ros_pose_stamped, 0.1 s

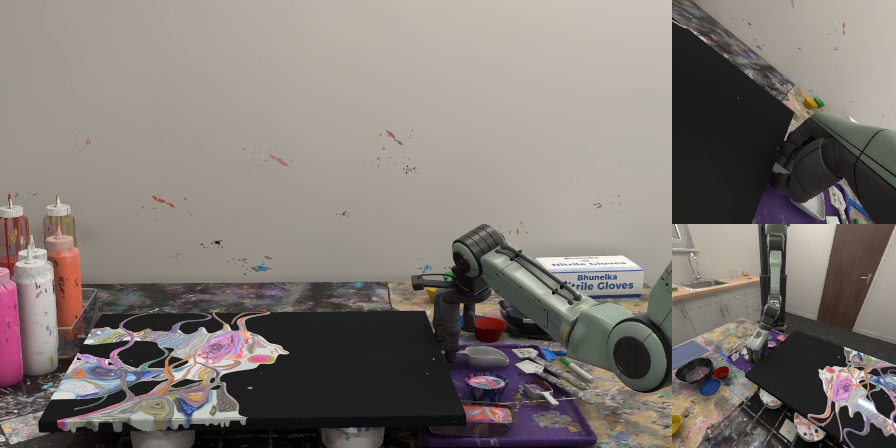R 705 -181 40, 5 -5 -100, 72 -69 7, 10, tips 20 41 148, 30 70 150, 8 70 150, -13 48 74. Camera -254 1140 672, 66 -71 -24, -73 -68 0
pose: {position: {x: 0.7051, y: -0.1806, z: 0.0405}, orientation: {x: 0.920, y: 0.391, z: 0.013, w: 0.032}}
gripper: {position: 0.0104}
thumb: {thumb_x: 0.0198, thumb_y: 0.0407, thumb_z: 0.1484}
index: {index_x: 0.0304, index_y: 0.0702, index_z: 0.1503}
middle: {middle_x: 0.0080, middle_y: 0.0702, middle_z: 0.1498}
ring: {ring_x: -0.0134, ring_y: 0.0485, ring_z: 0.0741}

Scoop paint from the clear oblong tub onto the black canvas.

gripper: {position: 0.0000}
thumb: {thumb_x: 0.0206, thumb_y: 0.0492, thumb_z: 0.1461}
index: {index_x: 0.0296, index_y: 0.0655, index_z: 0.1490}
middle: {middle_x: 0.0077, middle_y: 0.0664, middle_z: 0.1484}
ring: {ring_x: -0.0135, ring_y: 0.0495, ring_z: 0.0711}
